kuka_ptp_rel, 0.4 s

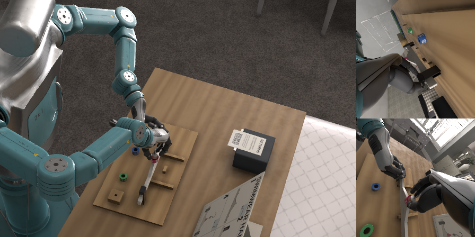R joints 109 26 -104 101 78 -45 28, 522 0 111, -1 -1 -100, 59 81 -1, 22, tips 15 28 124, 24 65 125, 7 66 126. L joints 54 55 -74 129 -8 -35 -9, 515 114 75, 93 1 -37, 0 100 1, 10, tips 19 -29 124, 19 -64 125, 6 -45 63. Torso joints 232. Base. Camera 848 -1117 1584, -15 65 -74, 95 29 6

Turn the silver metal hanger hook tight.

R: PTP_REL {A1 -9.68, A2 -3.59, A3 12.83, A4 -17.29, A5 27.99, A6 -14.28, A7 -60.59}
R: GRIP(22.1)
L: PTP_REL {A1 -0.09, A2 -0.02, A3 0.00, A4 -0.09, A5 -0.10, A6 0.08, A7 0.04}
L: GRIP(0.0)
